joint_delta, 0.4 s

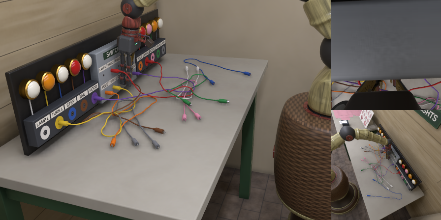R joints 0 30 22 71 0 48 -1, 765 -3 865, 17 0 -99, 0 -100 0, 12. Torso joints 97. Base. Camera 127 1161 1331, 35 -84 -42, -93 -37 -4

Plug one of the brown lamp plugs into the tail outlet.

R499501500494499478501494 B500500500
